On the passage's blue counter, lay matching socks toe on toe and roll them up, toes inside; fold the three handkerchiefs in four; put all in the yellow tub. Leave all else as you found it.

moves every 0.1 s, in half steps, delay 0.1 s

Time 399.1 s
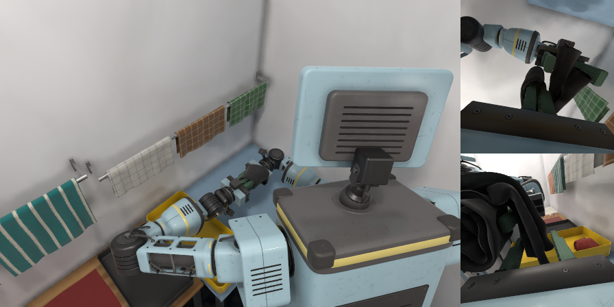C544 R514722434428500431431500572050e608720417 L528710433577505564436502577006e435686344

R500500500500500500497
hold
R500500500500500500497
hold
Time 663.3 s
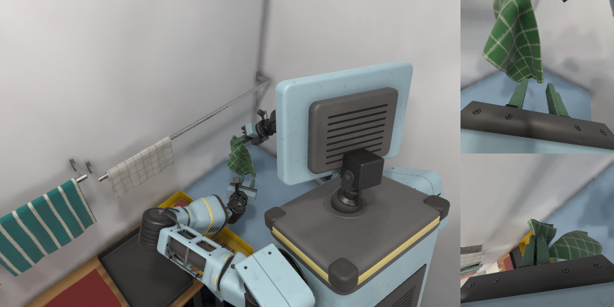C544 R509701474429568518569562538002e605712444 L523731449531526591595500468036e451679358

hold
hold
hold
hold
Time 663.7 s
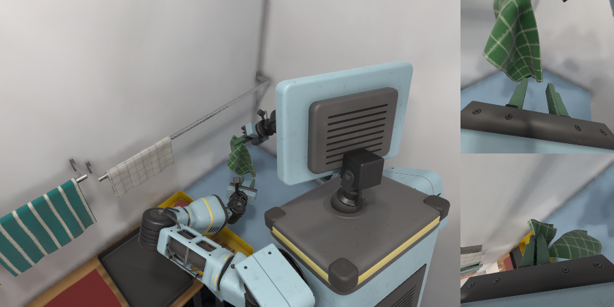C544 R509701474429568518569562538002e605712444 L523731449531526591595500468036e451679358

L506500504500492500500
L511500507500484500500
L513500506500480500500e526502533
L511500507500478500503
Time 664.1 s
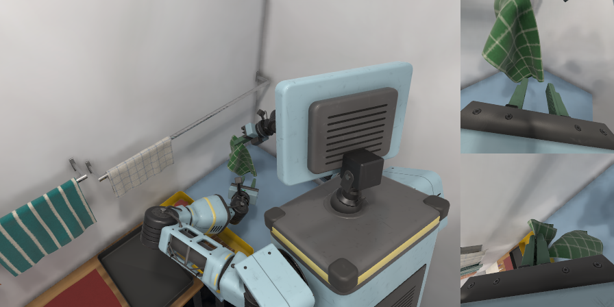C544 R509701474429568518569562538002e605712444 L524731449526526593596500473036e453680360

L511502509500478500500
L511504509500478500500
L511502509500478500500
L511500509500478500500e532512531
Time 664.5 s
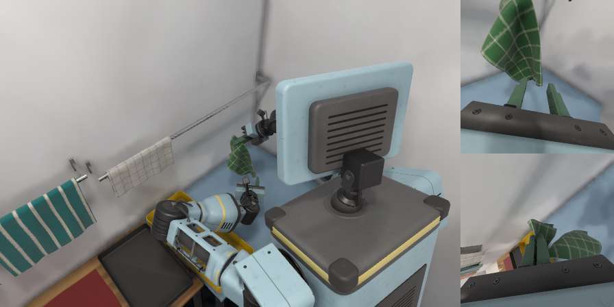C544 R509701474429568518569562538002e605712444 L526731451511526596599500489039e459682367

L510502509500480500500
L510502509500480500500
L510502509500478500500
L510502509500480500500
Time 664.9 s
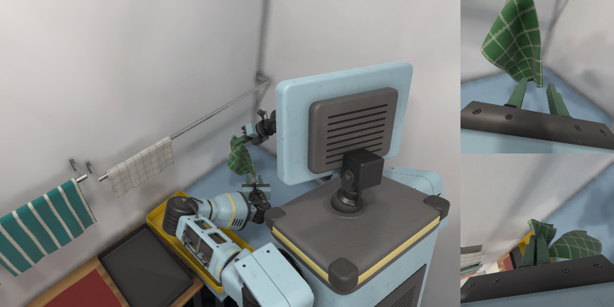C544 R509701474429568518569562538002e605712445 L528731453498526597600500502039e466686373

L510504511498488501500
L508502512e517500513
L503504516e511496509
L502504518e509500508
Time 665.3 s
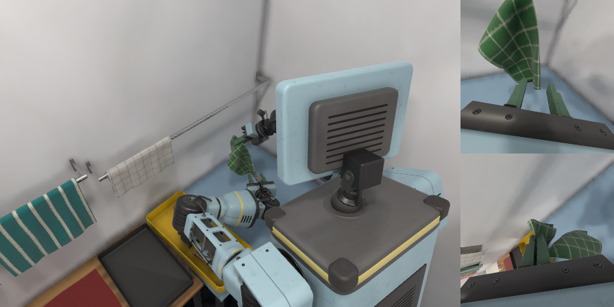C544 R509701474429568518569562538002e605712445 L530732456486526595599500514039e471688377

L499504522e508502506
L497506522e508502504
L496504525e508500504
L494508527e508502506
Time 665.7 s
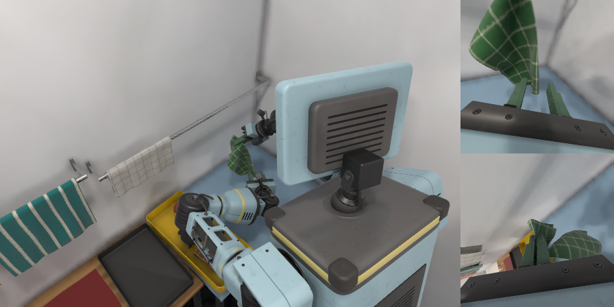C544 R509701474429568518569562538002e605712445 L530733460486526596599500514039e473688378

L494508527e508502506
L492506526e508502504
L495504516e505502503
Le503502501
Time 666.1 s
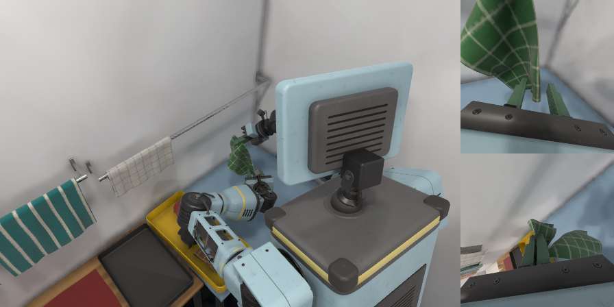C544 R509701474429568518569562538002e605712444 L529734466487526596599500514039e475688379

hold
hold
L500500500502500499495
hold
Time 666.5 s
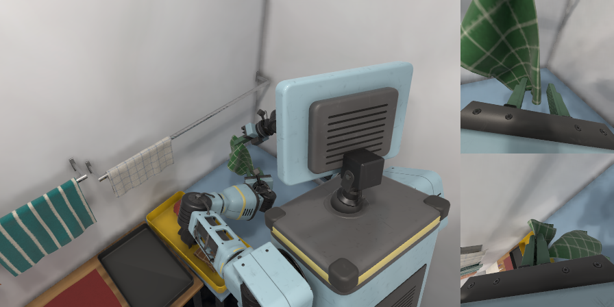C544 R509701474429568518569562538002e605712444 L529734467487526596599500514039e475689379

L499500498500500500495
L499500498500500500495
L500500500
L500502500500500500495
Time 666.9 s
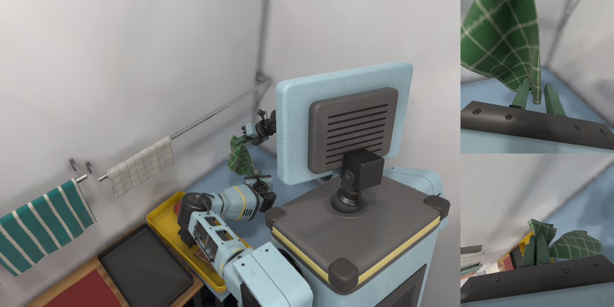C544 R509701474429568518569562538002e605712444 L529734466487526596599500514029e475689379

hold
L500500500
L500500500500500500495
hold
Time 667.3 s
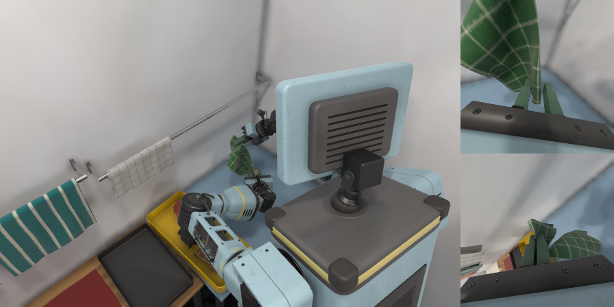C544 R509701474429568518569562538002e605712444 L529735466487526596599500514024e475689379

L500500500500500500495
hold
L500500500500500500497
hold
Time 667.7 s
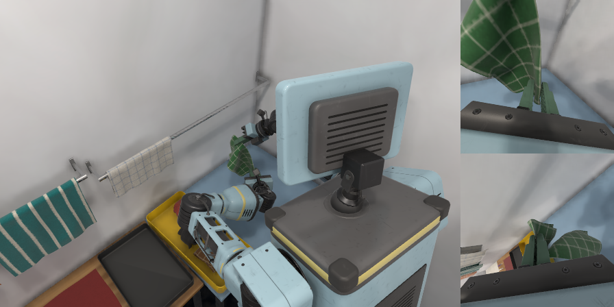C544 R509701474429568518569562538002e605712444 L529735466487526596599500514014e475689379

hold
hold
L500500500500500500497
hold
L500500500500500500497
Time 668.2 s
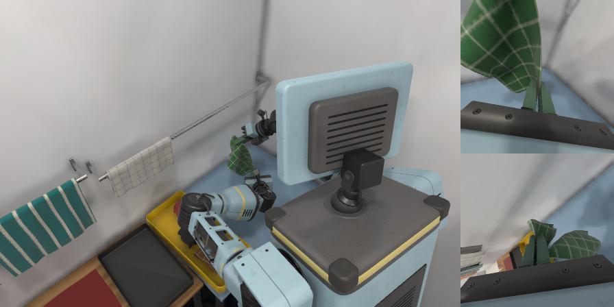C544 R509701474429568518569562538002e605712444 L529735466487526596599500514006e475689379

hold
hold
hold
hold
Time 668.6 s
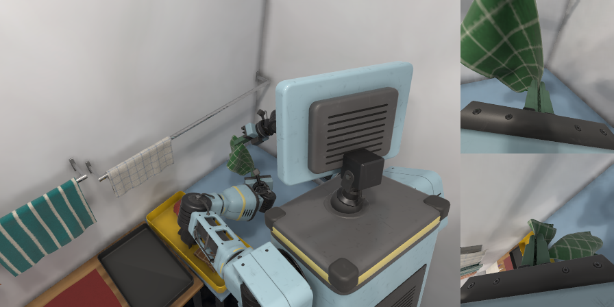C544 R509701474429568518569562538002e605712444 L529735466487526596599500514002e475689379

hold
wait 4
R505510509501498497500 L506500492492500494500
R508520516503496495500 L511500483486500490500
R509524520501496496500 L515500482483500487500e494484502
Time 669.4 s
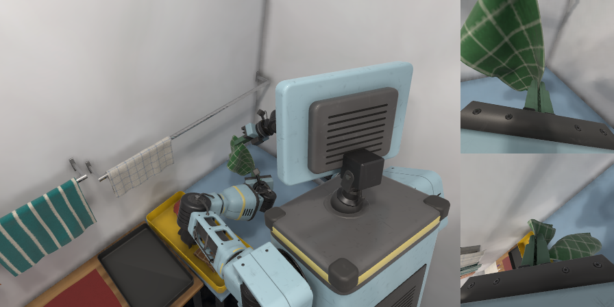C544 R510702475430569518569561539002e605712445 L529735465488530595599497514002e474689379

R509524520501496497500 L515502482483500487500
R509522520501496497500 L515502482483500487500
R508522518503496497500 L513500483483500487500
R510524516503496495500 L513500483482500485500
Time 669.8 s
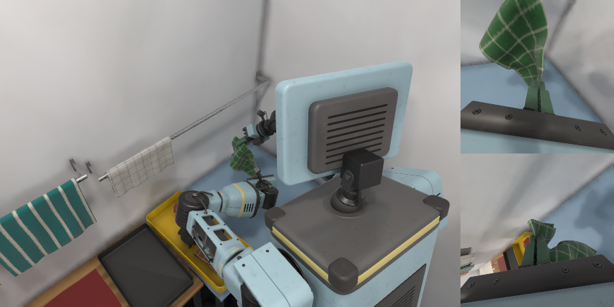C544 R511706479431570517569559541002e607713445 L532735462491541591599491514002e473686379

R510526516501496496500 L513504483482500485500
R510526516501496497500 L514504485483500487500e498486501
R509528514501496497500 L514504487483500487500
R510528511501496497500e504508494 L514502487483500487500
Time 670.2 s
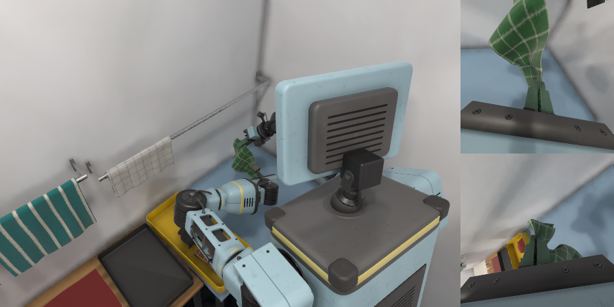C544 R513712482432572516570556544002e610713445 L535735458495553585597482516002e472684378

R510528511503496495500e504510494 L512504485481500487500
R508526510 L511502488483500487500
R508528510501498496500 L511504488483500487500
R510530509501496496500 L513504489484496484500
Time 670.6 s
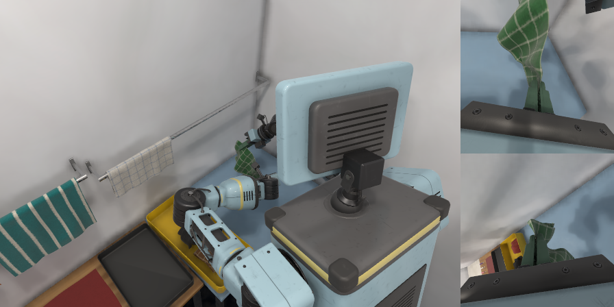C544 R515719485434574515570554547002e611715444 L538736455502565576595474519002e471682378

R511530509503496495500 L514504491486492484500
R513532506503496495500 L518506492487490486500
R512532504503496495500 L519506494487490486500
R512534504503496495500 L521508495487490486500e514502510
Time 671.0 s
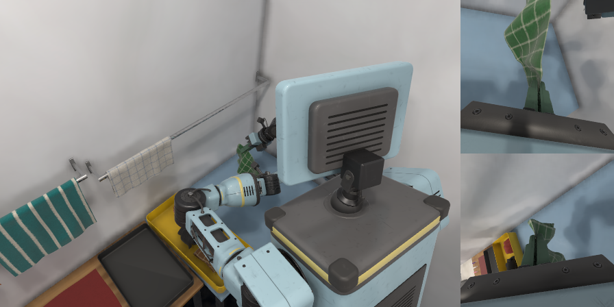C544 R517724487436576514571551549002e613716444 L541737453505571570591467527002e472683378

R511536502503496495500 L522510497487490486500
R513536502503496495500 L523508499487490486500
R513534502503496495500 L522508501487490486500
R513536502503496495500 L522512501487490486500
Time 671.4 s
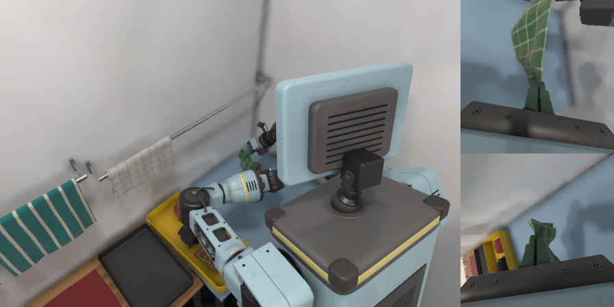C544 R520733487439578514571547553002e615718443 L546739453509578562583460538002e475685380

R511536501503496495500 L521512499486490484500
R509534501501496496500 L517512501486490484500
R507532502503496495500 L513512502487490486500
R506532500503496495500 L511512501487490486500
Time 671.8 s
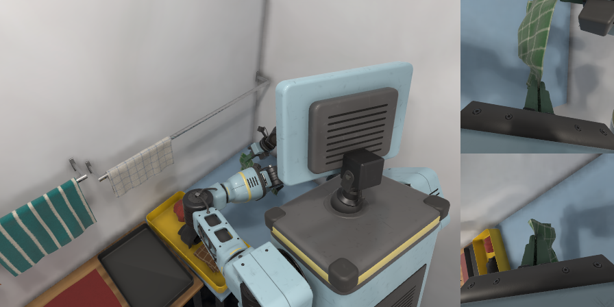C544 R523740488441580513571543555002e617720442 L550742453514583555575455549002e478688381

R504530499503496495500 L506514500489490487500
R502518499 L502508499493494492500
L500502500
hold
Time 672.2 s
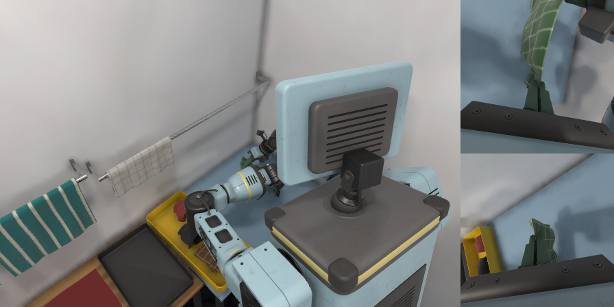C544 R523745488443581513571541557002e618721442 L551744453518585550569453556002e479691381

hold
hold
hold
hold
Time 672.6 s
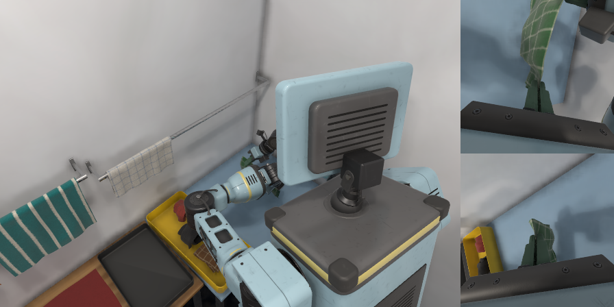C544 R523745488443581513571541557002e618721442 L551744453517585550569453556002e479690381

hold
hold
hold
hold
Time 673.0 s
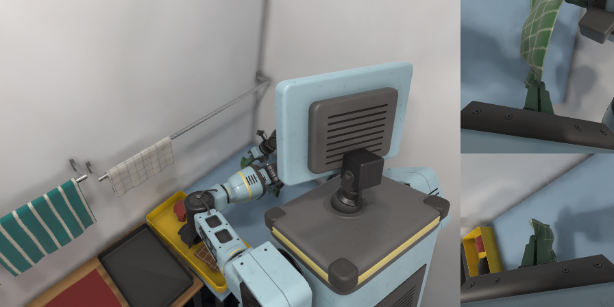C544 R523745488443581513571541557002e618721442 L551744453517585550569453556002e479690381

hold
hold
R497508499 L497510497499500496500e494500496
R494516496501500497500 L494518494498502494500
R491520492 L491522492500502494500
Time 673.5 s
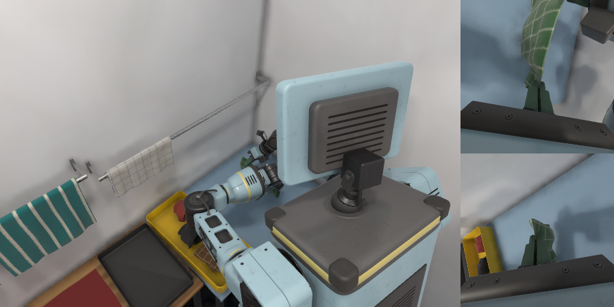C544 R523746488444582513571540557002e618721442 L551745453519585549568453556002e479690381

R489518491503500497500 L491522492501502496500
R489518491 L490520491499502496500
R489518491 L490518491498502494500
R488520489502500499500 L488520489498502494500
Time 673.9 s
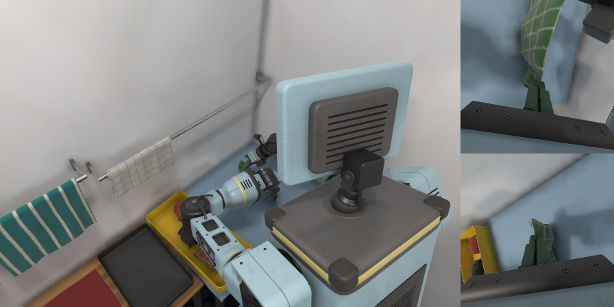C544 R521750486445582514572538558002e616722440 L549749451522584549567451555002e476693378

R485520488 L485520488
R483518489 L485518488497502499500
R483518487501500497500 L483520487
R482518485 L480520486497502499500
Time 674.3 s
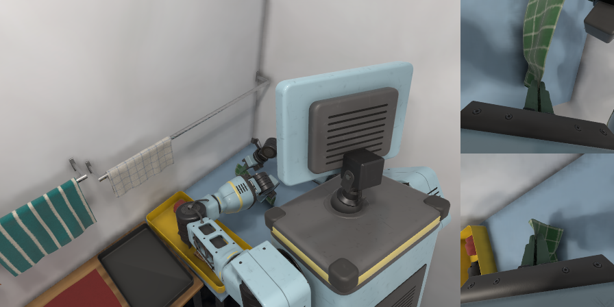C544 R517754483445582515572537558002e614723439 L546753448525585547567450555002e473696375

R480518484 L480520484497502499500
R479518482 L480518484497502499500e480500486
R479518482 L479518482
R479518482502500499500 L477516482497500499500
